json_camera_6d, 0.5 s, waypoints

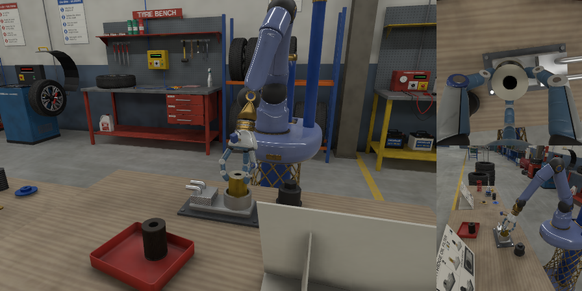R 63 101 859, -13 99 -5, -60 -4 80, 53, tips 0 -34 145, 31 18 146, -29 17 146. Camera 475, -1 -95 -30
{"arm": {"position": [0.063, 0.101, 0.859], "rotation": [-0.790, -0.136, -0.598, -0.599, -0.041, 0.800], "gripper": 0.053, "thumb": [0.000, -0.034, 0.145], "index": [0.031, 0.018, 0.146], "middle": [-0.029, 0.017, 0.146]}}

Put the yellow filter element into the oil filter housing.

{"arm": {"position": [0.064, 0.112, 0.864], "rotation": [-0.790, -0.134, -0.598, -0.599, -0.038, 0.800], "gripper": 0.038, "thumb": [0.000, -0.027, 0.143], "index": [0.021, 0.011, 0.143], "middle": [-0.019, 0.012, 0.142]}}
